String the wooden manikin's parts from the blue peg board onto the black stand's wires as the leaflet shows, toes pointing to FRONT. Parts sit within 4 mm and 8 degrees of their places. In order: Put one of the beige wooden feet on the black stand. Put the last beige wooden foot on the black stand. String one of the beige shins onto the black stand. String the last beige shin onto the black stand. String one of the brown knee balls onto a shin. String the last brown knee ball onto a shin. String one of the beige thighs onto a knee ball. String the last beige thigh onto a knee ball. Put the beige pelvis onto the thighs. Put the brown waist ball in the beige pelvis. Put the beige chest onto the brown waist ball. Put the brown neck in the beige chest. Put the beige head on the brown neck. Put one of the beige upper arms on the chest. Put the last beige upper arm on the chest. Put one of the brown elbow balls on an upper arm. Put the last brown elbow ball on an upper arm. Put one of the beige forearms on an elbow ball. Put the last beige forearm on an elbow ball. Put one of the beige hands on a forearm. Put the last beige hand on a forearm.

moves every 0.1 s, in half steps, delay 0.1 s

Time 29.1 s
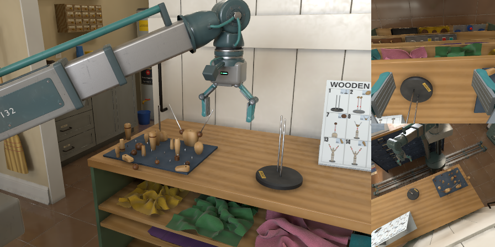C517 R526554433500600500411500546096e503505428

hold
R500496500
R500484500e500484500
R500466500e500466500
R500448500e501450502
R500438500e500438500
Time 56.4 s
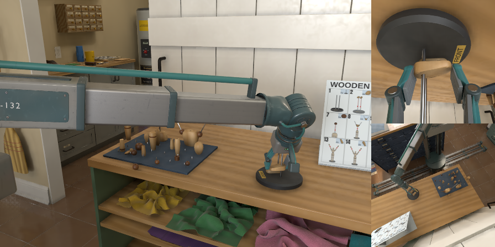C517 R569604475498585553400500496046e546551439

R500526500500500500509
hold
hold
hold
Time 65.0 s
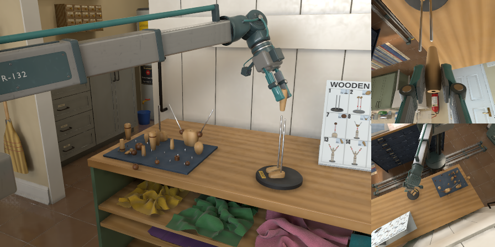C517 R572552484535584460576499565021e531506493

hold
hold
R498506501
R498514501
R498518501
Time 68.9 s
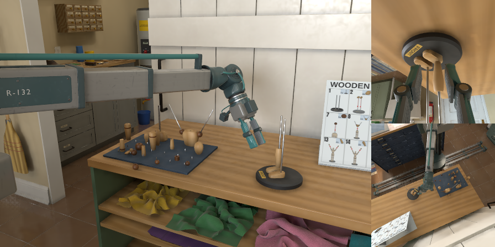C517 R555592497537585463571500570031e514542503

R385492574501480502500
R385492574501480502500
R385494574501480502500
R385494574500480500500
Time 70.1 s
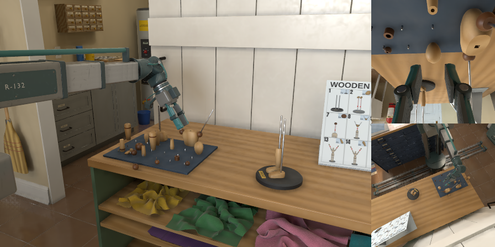C517 R494588536548585478542499591031e454538527

R397494567500482500500
R414498556500486500500
R443512538
R468528521498496501500
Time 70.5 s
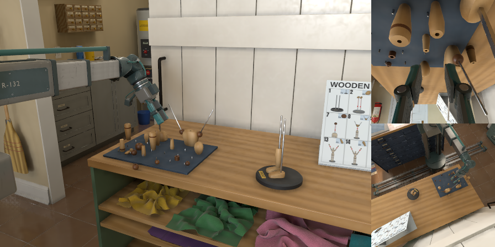C517 R476587548550585484532499595031e437537535

R487536510
R497534502500498500500
R500522500
hold
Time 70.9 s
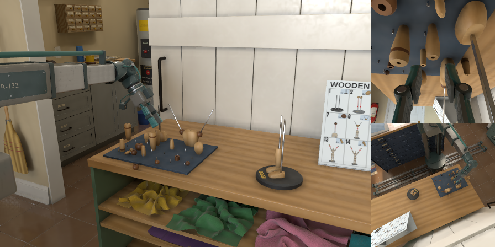C517 R472592551551585484530500595031e433542537

hold
hold
R500518500
R501536502
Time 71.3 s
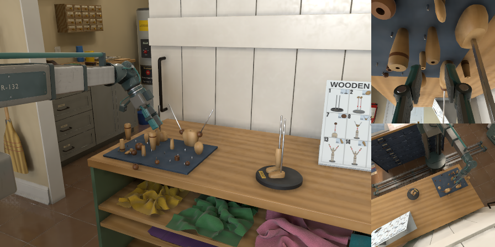C517 R472593551551585485530500596031e433543536

R501552502
R501552502498500501500
R500538500
R500522500
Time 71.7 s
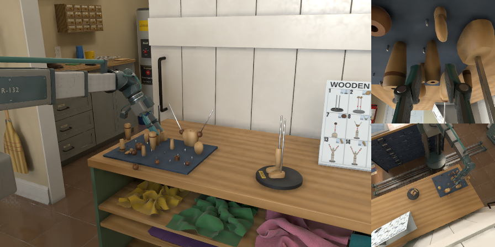C517 R472601551551585484530500595031e433549537

R500508500
R500502500
R500500500500500500469
hold
hold
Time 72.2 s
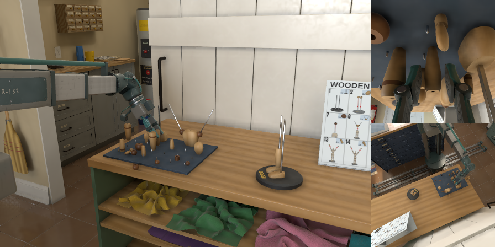C517 R472603551550585484530500595031e434551537

hold
hold
hold
hold
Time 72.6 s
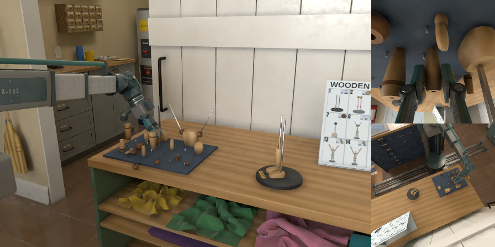C517 R472603551550585484530501595021e434551537

hold
R500484500
R502464499501498502500
R505442496501488504500
R514432489499478508500
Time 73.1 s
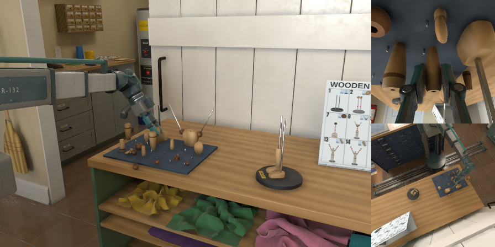C517 R472599551550585485529500596021e434549537

R536438471497470510500
R559448453499466511500
R583456437499462511500
R592456429499458511500
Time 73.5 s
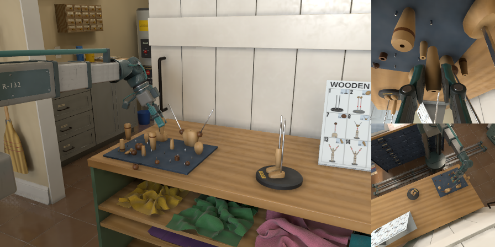C517 R479589545547588492512502599021e439539529

R597454426499456511500
R598454424499456508500
R600454423501456507500
R600454423502454506500
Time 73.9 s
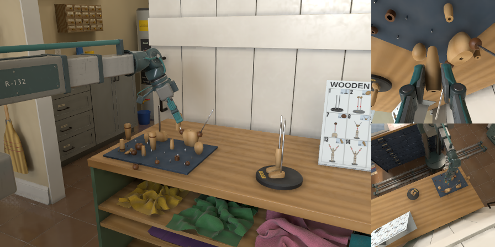C517 R496581532541591503485503599021e455530513

R598456424502454506500
R598456424501454504500
R598456424502454503500
R598454424504454502500
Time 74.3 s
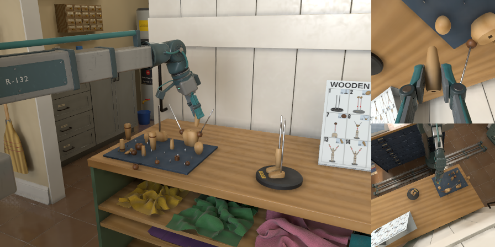C517 R513573519535592515459501591021e473523495

R597454423504456502500
R597454423504456499500
R598454424504456499500
R600454423506454498500
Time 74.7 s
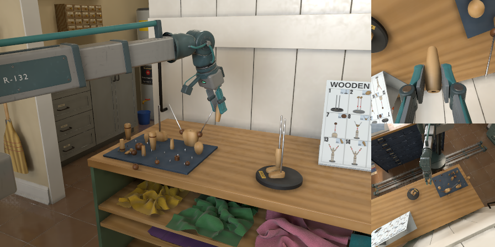C517 R530565506529592526436498577021e491516479

R600456423506454498500
R600454423508454497500
R598454424509456495500
R598454424511456494500
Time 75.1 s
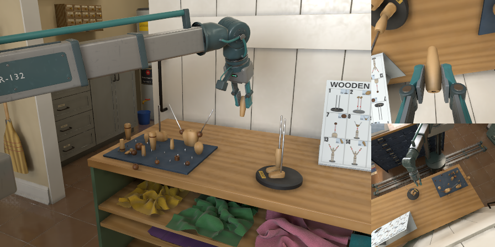C517 R548557493521590537417496556021e511510463

R598454424509456493500
R594456425511458491500
R583462434509462493500
R569472445509468493500
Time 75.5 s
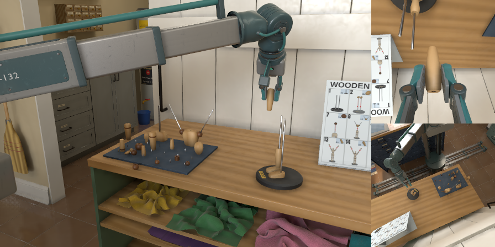C517 R564549479514587547405497532021e531504447

R545496467508476494500
R525520483506482495500
R508534494503490498500
R502530499
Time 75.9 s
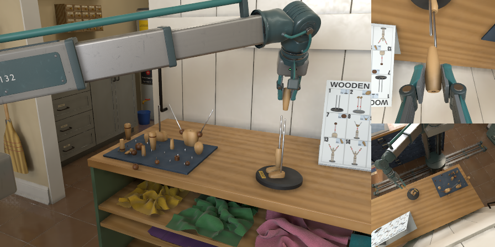C517 R572549474509584553402499518021e543504438

R500520500
hold
hold
hold
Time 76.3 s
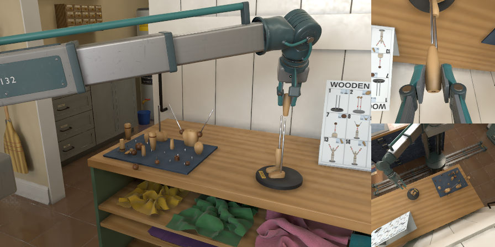C517 R572553473509584553401499517021e543508437

hold
R498506501498498501500
R498514501
R498516501
R500514500
R500510500
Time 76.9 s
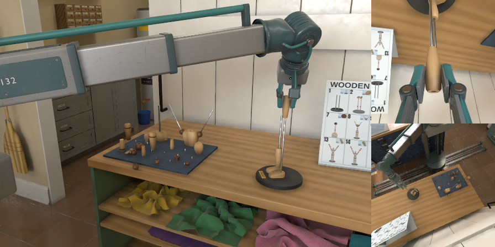C517 R572554474508585553401499516021e544509438

R500510500
hold
hold
hold
